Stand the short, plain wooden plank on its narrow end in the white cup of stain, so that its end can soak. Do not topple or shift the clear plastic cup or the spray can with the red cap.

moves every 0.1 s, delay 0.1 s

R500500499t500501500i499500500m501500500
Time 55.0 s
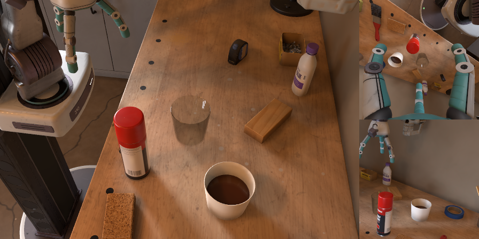C549 R459593378499600500515500599119t500431623i559534623m441534623e424566411

R505501498t500512500i490494500m510494500
R514502495500501500500
R525504493500502500500t500507500i497498500m503498500
R533507492499504499500t500506501i491495502m509495502
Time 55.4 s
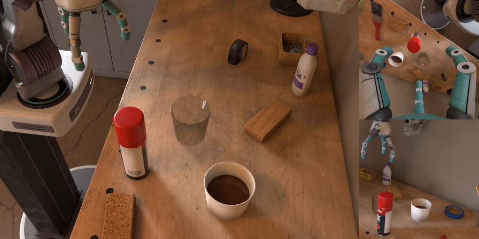C549 R464594377499600500517500599102t500443623i550529624m450529624e429568408

R541511493499506498500t500499500i498499500m502499500
R548514495498509497500t500499499i498499499m502499499
R553516498498512496500t500499499i502501499m498501499
R550516501498512495500t500512501i485491500m515491500
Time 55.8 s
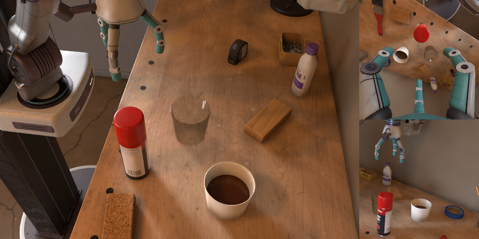C549 R482599374502600498528501596098t500443623i548528624m452528624e443575402

R531511502499508497500t500502500i499499500m501499500
R511504502i503502499m497502499
Rt500495499
hold
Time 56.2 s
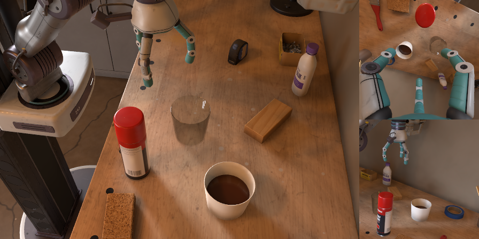C549 R490602374505600497535501594095t500445623i547527624m453527624e449579400

hold
R500500499
hold
R504502500499502498500
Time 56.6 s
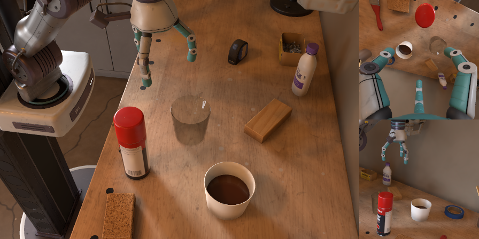C549 R491602374505600497535501594098t500445623i548528623m452528623e449579400

R511506502499504496500
R520511505498507494500
R527516507498510492500
R534521511499514490500
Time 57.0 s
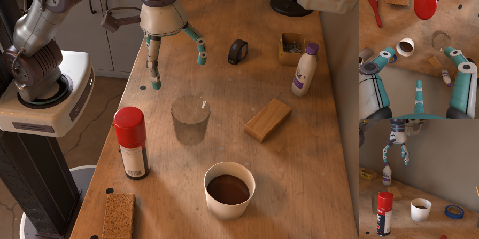C549 R498606376511599494543501590098t500445623i548528623m452528623e448577404

R540526514500517489500
R543529517502520488500
R544530519504522488500
R542530521505522488500
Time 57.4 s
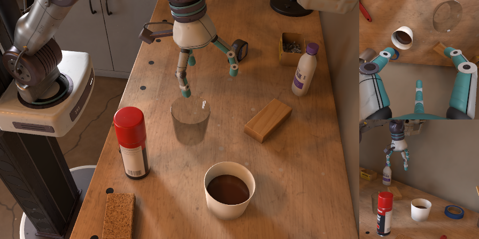C549 R515618381524597490565492576098t500445623i548528623m452528623e450578408

R541532522507522489500
R540533524508523489500
R539533525510524490500
R538534526511524490500
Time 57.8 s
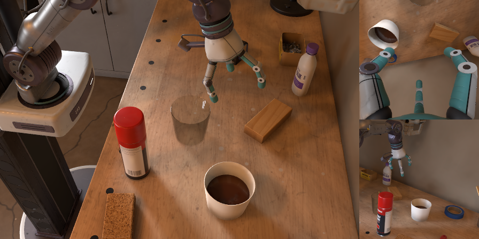C549 R533633390535593490585473546098t500445623i548528623m452528623e457582411

R537535526512524491500
R534536525512524492500
R531535524513524493500
R526533521512522495500
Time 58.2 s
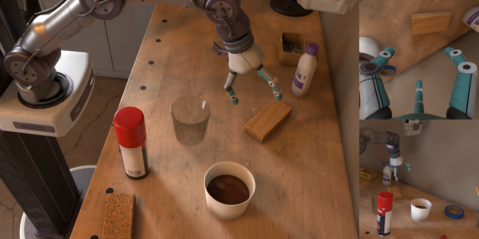C549 R546646398541591492591461516098t500445623i548528623m452528623e466590414

R522529517511519496500
R516524513508514497500
R511518508506511498500
R506511505504507499500
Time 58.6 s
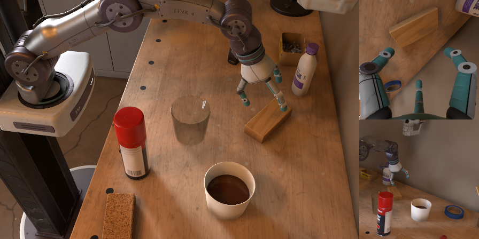C549 R553656404543590494590457491098t500445623i548528623m452528623e472598416

hold
hold
hold
hold
hold
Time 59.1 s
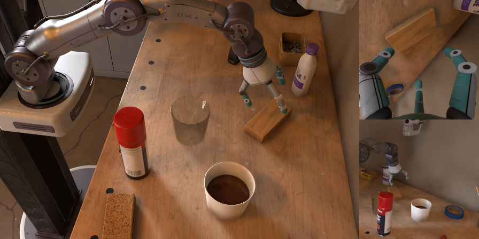C549 R554657404543590494589457488098t500445623i548528623m452528623e473600416

R498499498
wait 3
Rt500501500
Rt500514505i494497503m506497503
Rt500536506i480489506m520489506
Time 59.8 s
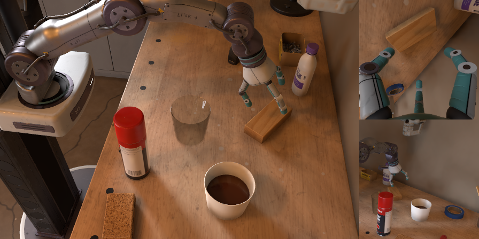C549 R554657404543590494589457488095t500448624i548527624m452527624e473599416

Rt500556500i470482507m530482507
Rt500565485i470482504m530482504
Rt500550480i479488502m521488502
hold
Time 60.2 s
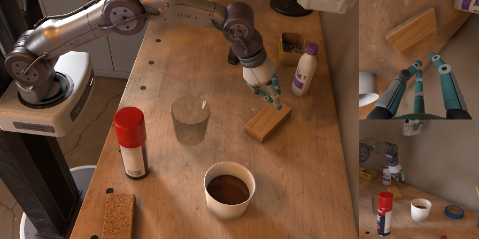C549 R554657404543590494589457488026t500517618i518511631m482511631e473599416

hold
Rt500504497
R499500498
R499504494500501500500i499499499m501499499
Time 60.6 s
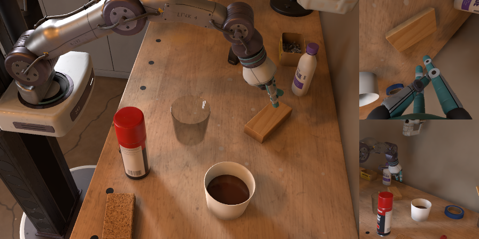C549 R554657404543590494589457488026t500528610i513508631m487508631e473599416

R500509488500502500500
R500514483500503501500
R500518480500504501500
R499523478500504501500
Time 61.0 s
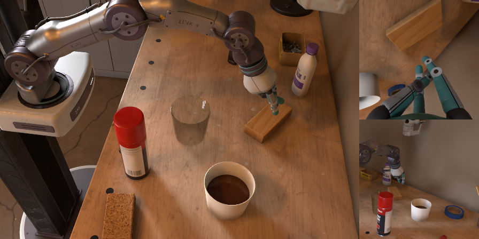C549 R554664397542591492589458484024t500528609i512507630m488507630e474603413

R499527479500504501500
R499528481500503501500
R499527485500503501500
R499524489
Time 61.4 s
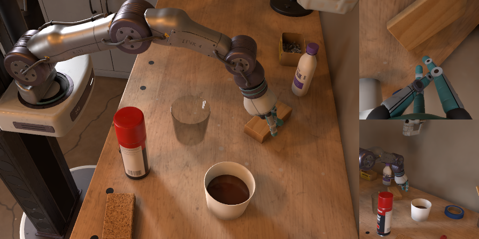C549 R554674391540591491589459480025t500528609i512507630m488507630e477609410

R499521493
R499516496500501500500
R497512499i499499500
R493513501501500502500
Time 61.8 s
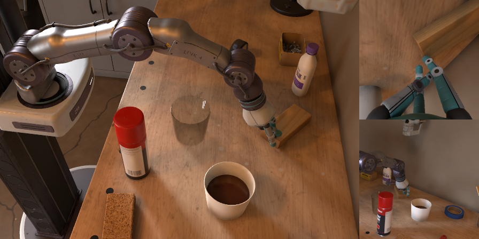C549 R554678390542590490588457478025t500528609i513508631m488507630e477611409

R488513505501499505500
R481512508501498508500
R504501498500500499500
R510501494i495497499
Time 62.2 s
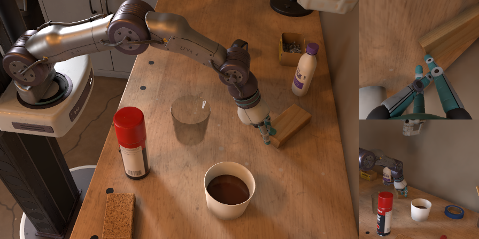C549 R551678392540591491588459478027t500528609i516509631m488507630e476607410

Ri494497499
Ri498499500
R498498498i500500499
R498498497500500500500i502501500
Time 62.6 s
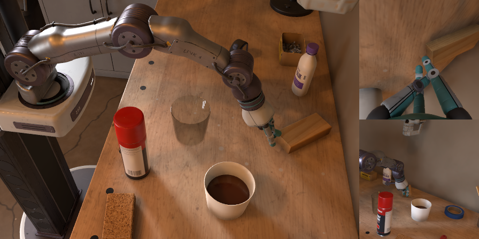C549 R554678391542590490588457478024t500528609i512507631m488507630e477609409

R501499491499501498500i503501500
R503500484499502495500i503502501
R507501478498503492500i503502501
R510501475497503489500
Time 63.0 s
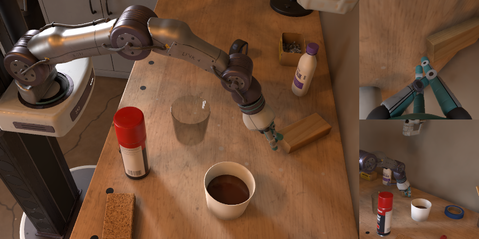C549 R555679385546588488585452477024t500528609i511506631m488507630e476610407

R516503475496503486500i503502500
R520505479496502484500i503502500
R523506485496501485500
R522505492496500487500i501501500
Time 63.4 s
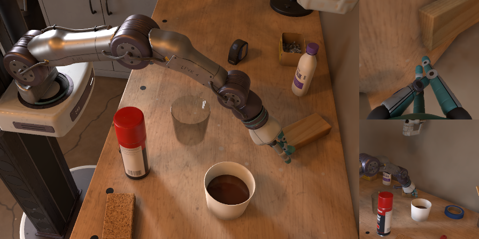C549 R563680377562576481573435478024t500528609i511506631m488507630e477614404

R519503498497499491500i502501500
R514502502498499494500
R508501502499499497500
Ri503502501
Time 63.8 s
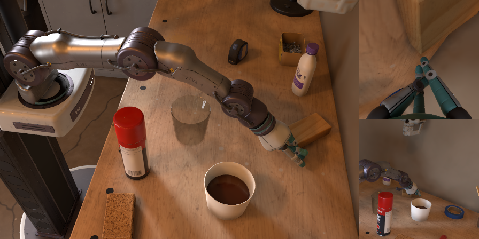C549 R570682376568570480567429481022t500528609i509505630m488507630e479621404

R499499500500500499500i504502501
hold
Ri504502501
hold
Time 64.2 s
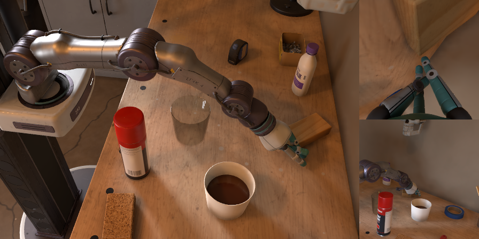C549 R570681377569570480567428481024t500528609i511507631m488507630e479621404

R499500502i502501500
R498502507500499500500i503502500
R495503511500498501500i501501500
R490502514501498503500i500500499
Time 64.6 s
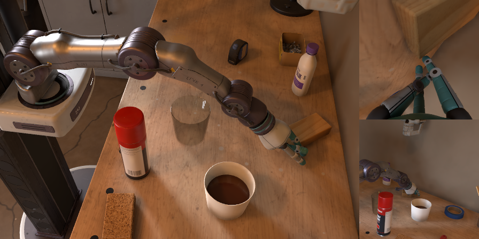C549 R569682379569570481567428482025t500528609i514508631m488507630e479619405

R485500517501498505500i499499500
R481498519502497508500
R479498521502497510500
R480498522502497510500
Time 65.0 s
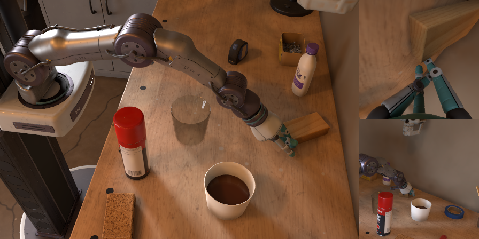C549 R563682387563576485574436483025t500528609i513507631m488507630e478612408

R483498522502496510500
R487498520502496509500i501501500
R490498517501497507500i501500500
R493499513501498505500
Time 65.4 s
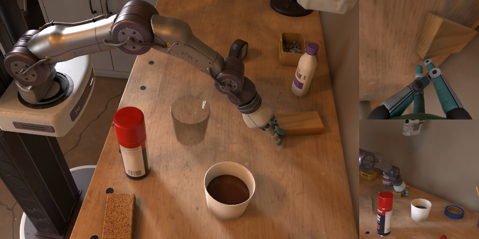C549 R557682396553584490583446485025t500528609i513507631m488507630e477608412

R495495508501499504500
R498488503
R499483501503504500500
R500481502507510498500
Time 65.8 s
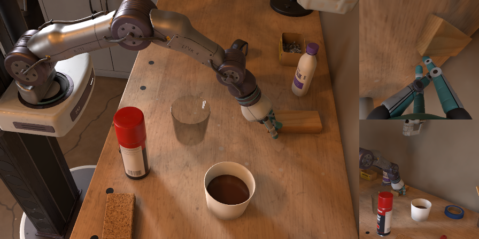C549 R557678398551585491584448483025t500528609i513507631m488507630e476606413

R500484505511517497500
R501487506514521497500
R501490507516524497500
R501490507517525496500
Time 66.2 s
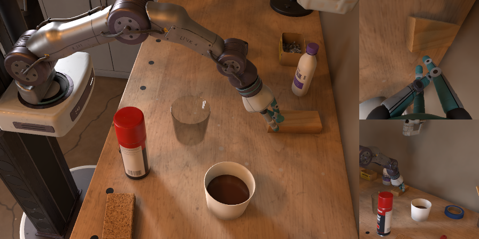C549 R558673400552585491573450452025t500528609i513507631m488507630e475603414

R500491509517525496500
R500492510517524497500
R501493512517522497500
R502493514515520497500
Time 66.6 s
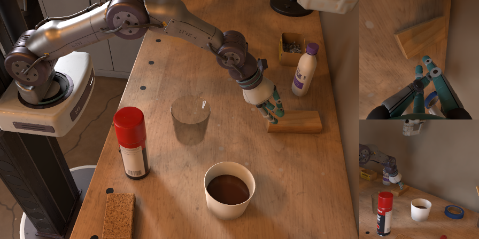C549 R558670404554584493548462421025t500528609i513507631m488507630e474601416

R502493515512514498500
R502494515508508499500
R501496511
R500498505502501500500
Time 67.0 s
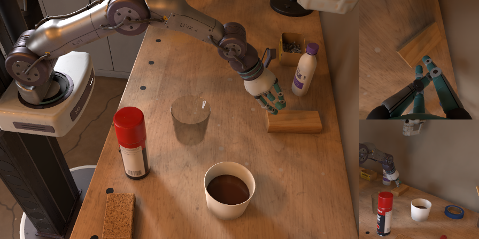C549 R560668410555583495536471411025t500528609i513507631m488507630e474601418

hold
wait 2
Rt500494505i503502501m497502501
Rt500472517i516509501m484509502
Rt500446522i532518498m468519499
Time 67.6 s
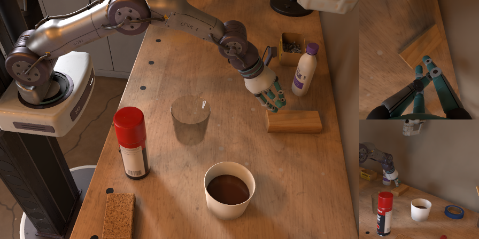C549 R560668410555583495535471411026t500520616i517510632m483510631e474601419

Rt500426513i538522494m461522494
Rt500433499i534519491m466519491
Rt500458493
hold
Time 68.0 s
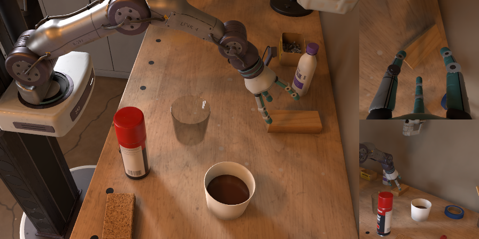C549 R560668410555583495535471411104t500446629i553530627m447530627e474601419

Rt500490496
Rt500495497i501500499m499500499
R501503498500500499500t500509499i490494500m510494500
R504509497499499498500i490494500
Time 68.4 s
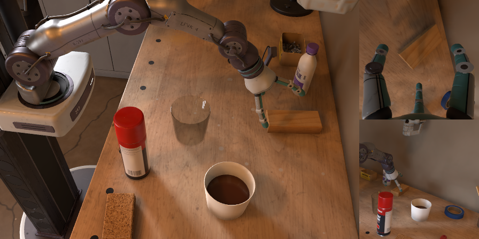C549 R560668410555583495535471411119t500433623i558534623m442534623e474602419

R508516497499499497500t500505500i497498500m503498500
R511522497498498495500t500503500i497498501m503498501
R511522497498498494500t500499499i498499499m502499499
R509519497t500500499m502499499
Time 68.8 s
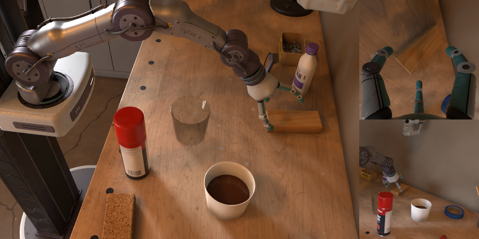C549 R564675409559580494536467413102t500443624i550529624m450529624e477608418

R507514498t500500499i501501499m499501499
R504510499t500505501i496498501m504498501
R502506499t500501500i499500500m501500500
Rt500503501i494497501m506497501
